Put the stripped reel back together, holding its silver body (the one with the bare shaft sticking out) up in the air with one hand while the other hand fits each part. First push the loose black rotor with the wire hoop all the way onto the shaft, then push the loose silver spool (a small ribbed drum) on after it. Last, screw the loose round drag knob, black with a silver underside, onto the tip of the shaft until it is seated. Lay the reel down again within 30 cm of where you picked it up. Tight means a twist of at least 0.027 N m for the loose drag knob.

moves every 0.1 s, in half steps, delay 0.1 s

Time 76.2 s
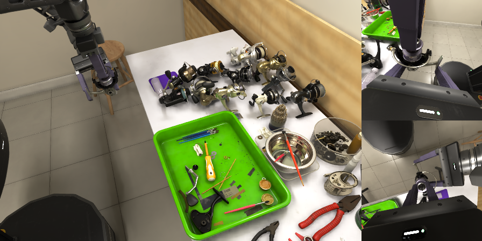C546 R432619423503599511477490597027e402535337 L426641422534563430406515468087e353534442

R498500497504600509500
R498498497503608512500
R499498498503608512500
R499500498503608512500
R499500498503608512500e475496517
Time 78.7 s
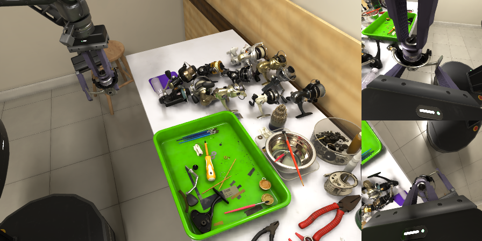C546 R432619423503599510400503498027e375534353 L426641421534563430406515468087e353535442

R499500498
hold
R498500497500498500507
hold
hold
hold
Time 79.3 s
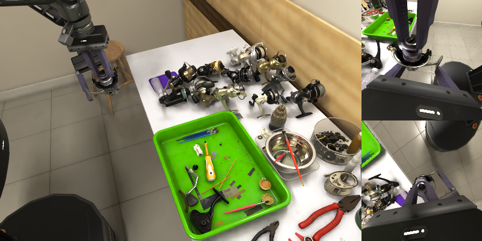C546 R431619423503599511400503498032e375534352 L426641422534563430406515468087e353535442

hold
R501498497
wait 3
R498498497499476496500
R498498497498448494500
R501498497497422492500
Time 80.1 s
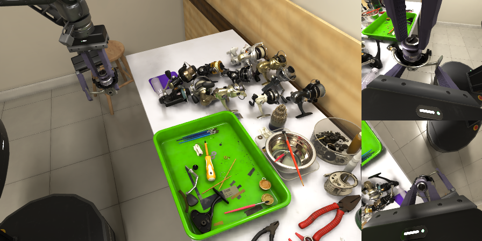C546 R431619423503599510401504490033e375534352 L426641421534563430406515468087e353535442

R501498497498404489500
R497498499498398489500
R499498498496396491500e521500491
R499498498497394488500
R498498497498394489500
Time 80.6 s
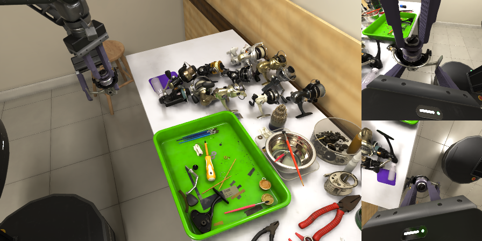C546 R432619423503599510445510417034e380533349 L426640422534563430406515468087e353535442

R498498497498394489500
R499498498497394488500
R499498498497396488500
R499498498495396489500
R499498498496396491500
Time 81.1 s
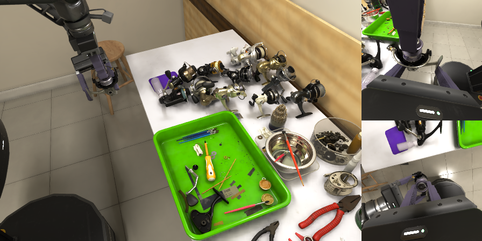C546 R432619423503599511543508410034e386531345 L426640422534563430406515468087e353535442

R498498497498396489500
R498498497497394488500e514502493
R498498497497394488500
R498500497498396489500
R498498497498400489500
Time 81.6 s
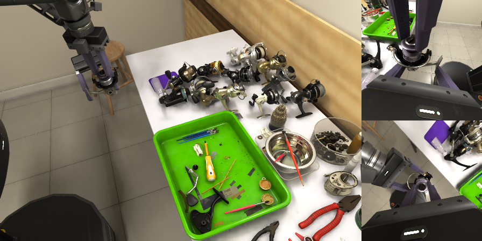C546 R431619423503599511599498489034e391532342 L426640422534563430406515468087e353535442

R499498498496420491500
R499498498498444494500
R499500498501472497500
R499498496499492498500
R498498497
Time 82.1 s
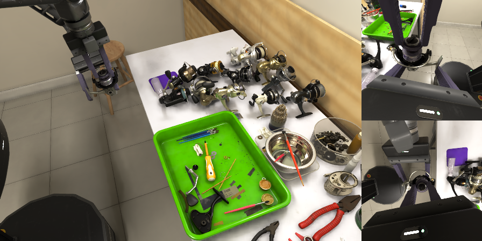C546 R432619423503599511586492551034e395533340 L426641422534563430406515468087e353535442

hold
R499498498500500500497
hold
hold
hold
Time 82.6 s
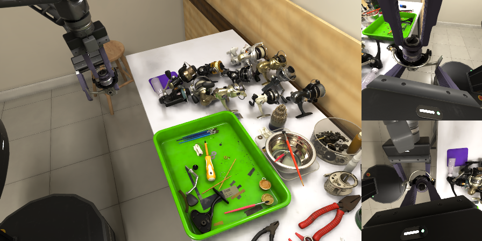C546 R432619423503599510585492552032e395533340 L426640422534563430406515468087e353535442

R498498497503500501497
hold
R501498497500500500497
R499498498
hold
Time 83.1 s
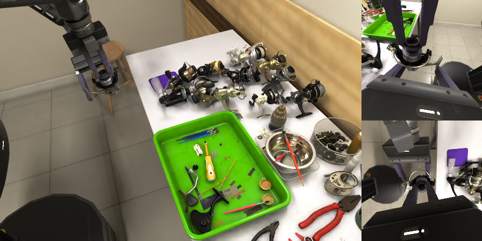C546 R432619423503599511585492552026e395533340 L426640421534563430406515468087e353535442

hold
R498500497501526502500
R498500497502554506500
R499500498503578508500
R499500498502596511500
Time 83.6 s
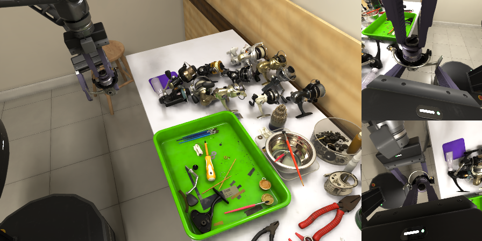C546 R432619423503599511596494526026e394532340 L426641421534563430406515468087e353535442

R498500497503602512500
R499500496505604511500
R498498497502606511500e475500517
R499498498502606511500
R499500498503604512500
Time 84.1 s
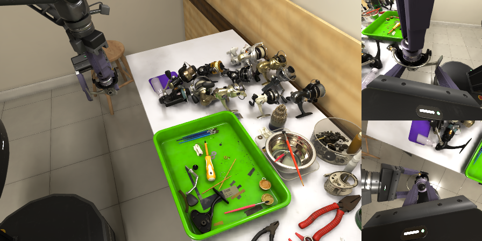C546 R432619423503599510574505433026e389532344 L426640421534563430406515468087e353535442

R499500496503604512500
R499500496504606509500
R498500497504606509500
R498500497502604511500
R499500498503604512500
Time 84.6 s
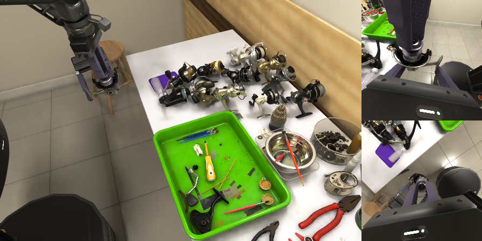C546 R432619423503599511482511402026e383532347 L426641421534563430406515468087e353535442

R499500498503606512500e476510518
R499498496502606511500
R498498497502606511500
R498500497504602509500
R499500496503580508500
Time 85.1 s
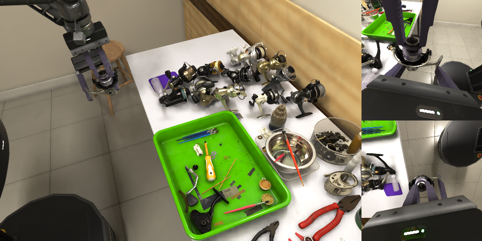C546 R432619423503599511407507464027e377534351 L426641421533563430406515469087e353535442

R498500497502556506500
R499500498501530502500
hold
R498500497500500500500
hold
R499500498500500500514
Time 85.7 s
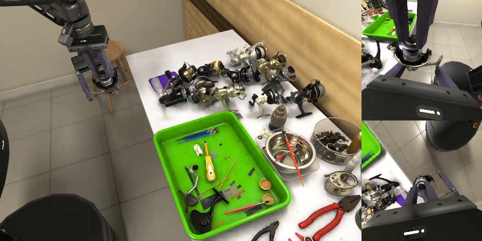C546 R432619422503599511400503498026e375534352 L426641421534563430406515468087e353535442

hold
hold
hold
hold
R496500498
hold
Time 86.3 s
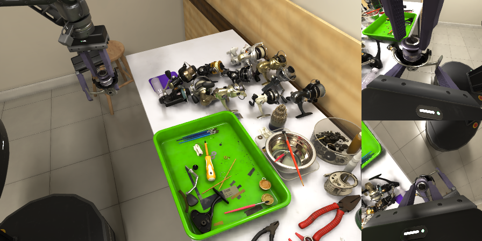C546 R432619423503599511400503499040e375534353 L426641422534563430406515468087e353535442

hold
hold
R500480488
R502460477
R509454458
R514464441500498500500
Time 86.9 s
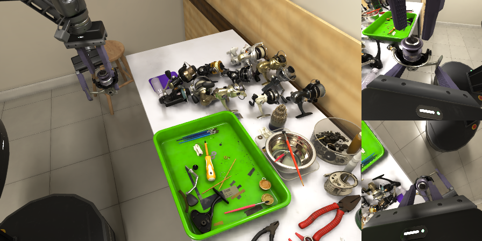C546 R432614419503599511400504498040e374532350 L427640421534563430406515468087e353535442

R519474420500494500500
R523482404498492501500 L502498496502504496500
R526492394498490501500 L521492481512518482500
R530500389500486500500e506466443 L541488468524532467500
R529502385500484500500 L550486460528540462500
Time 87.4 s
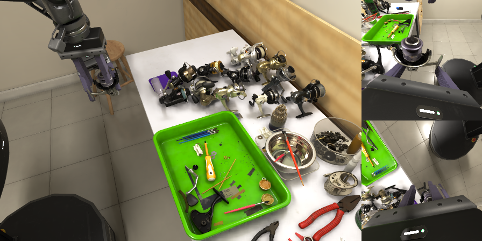C546 R438609395502599511400503491040e374520336 L430640419533565431406525479087e354535441

R528504386498482501500 L550486460528542462500
R529506385497482499500 L550486463527542461500
R529506385499482498500 L550486463527540461500
R529506385500482500500 L550488460528542462500
R531506384498482501500 L550490460528544462500
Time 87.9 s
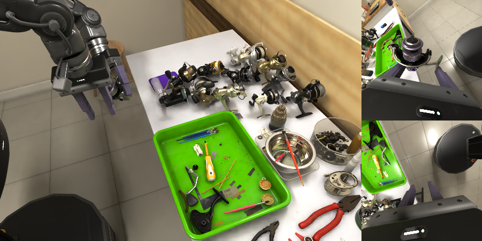C546 R447611364501599512404504474040e377513318 L444637409531571436422557526087e359534438

R529506385498482501500 L551492461526544464500
R528506386497482499500 L550492463525544465500
R528506386499482498500 L547494462526544466500
R529504388500482500500 L550494463526546466500
R529506385498482501500 L551494461526546466500
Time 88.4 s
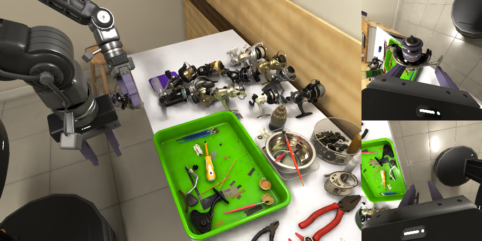C546 R455613332499599512410504458040e382511301 L458636398529576442465565568087e367537434

R526506394498482501500 L550498463525546469500
R515502435 L550498463525548469500
L550498463525548469500
R497498499499500498500 L548500464523548470500
L548502464523550470500
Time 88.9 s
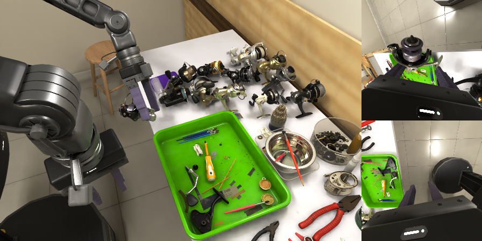C546 R460614314497599511414503449040e386512294 L473636388527581448520548586087e377542428

L548502464525550472500
L550502463523550473500
L550504463523550473500
L548506464524550475500
L548508464522550476500
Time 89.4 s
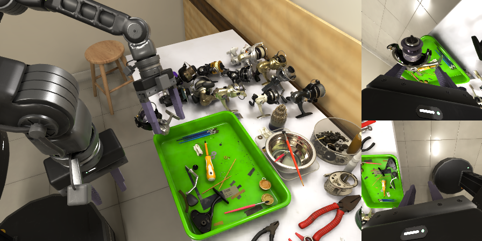C546 R460614314498599511414504449040e385512293 L487637377524586455569517570087e389552419

L546512468521548477500
L539518472518542481500
L530522476513534484500
L519532485509522489500
L510536493506512494500
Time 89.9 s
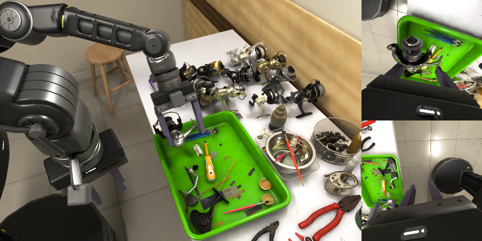C546 R460614314498599511414504449040e385512293 L498643369523589460592493537087e399567406

L503522498
hold
hold
L496498501
hold
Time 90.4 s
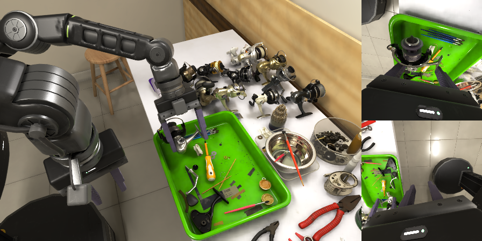C546 R460614314498599511414504449040e385512293 L500647369523589460594491534087e401572403

hold
R497498502 L495496503
R498498504
hold
hold
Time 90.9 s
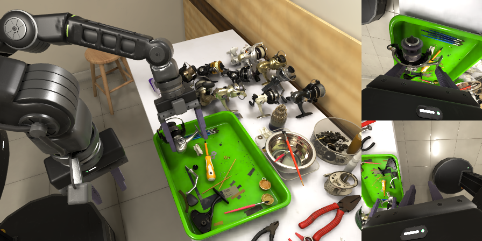C546 R460614315498599511414503449040e385512294 L499647369523589460594491534087e400571404

hold
L497512499498500501500
L497526499496498501500
L498532501494498502500
L498530501
L497528499
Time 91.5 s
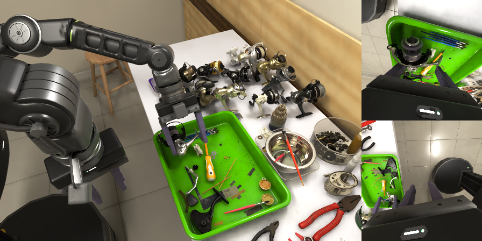C546 R460614315498599511414504449040e385512294 L499653369522588458593493535087e401576404

L497524499
L496520501
L497514502
L497508502
L496506501
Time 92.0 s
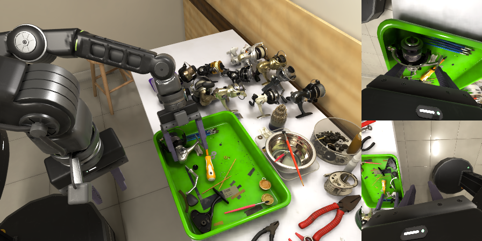C546 R460614315498599511414504449040e385512294 L500659369522588458593493535087e402580403

hold
hold
L498496501
hold
hold
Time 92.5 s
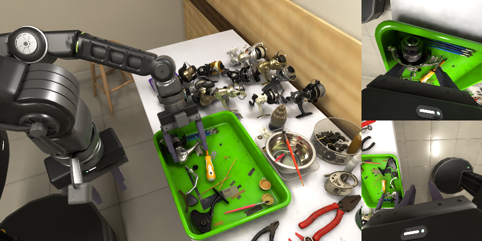C546 R460614315498599511414504449040e385512294 L500661369522588458593493535087e402581403

L496498501
hold
hold
L497500499500500500511
hold
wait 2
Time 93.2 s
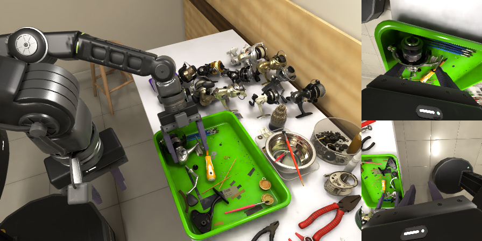C546 R460614315498599511414504449040e385512294 L500661369522588458593493535097e402582402

L497498502
hold
hold
hold
L493486504
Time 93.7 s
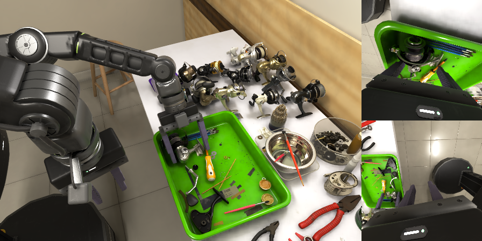C546 R460614315498599511414503449040e385512294 L500661369522588458593493535098e402582402

L491472511
L486460519
L483454521
L480446525
L473442528
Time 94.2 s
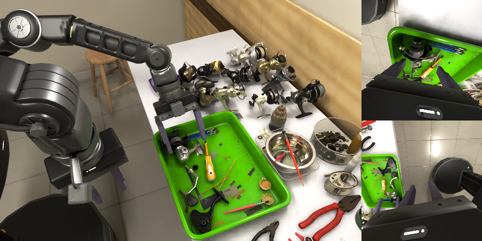C546 R460614315498599511414503449040e385512294 L497652373523588458593493536098e400573408

L465438528
L461436528
L457434529
L457438526
L472462516
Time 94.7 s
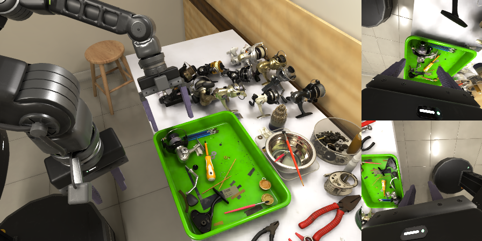C546 R460614315497599511414503449040e385512294 L487635381523588458593493536098e391555418

hold
hold
hold
hold
hold
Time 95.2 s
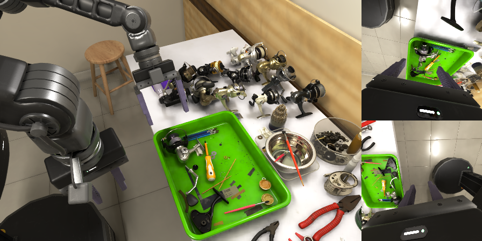C546 R460614315498599511414503449040e385512294 L485632382522588458593493535098e388551420

hold
hold
hold
hold
hold
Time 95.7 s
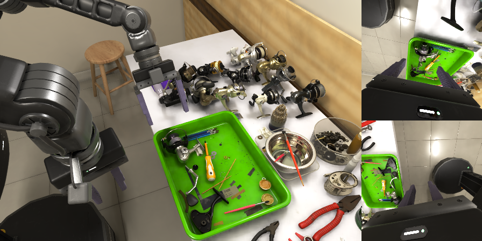C546 R460614315498599511414503449040e385512294 L485632382522588458593493535098e388551420

done
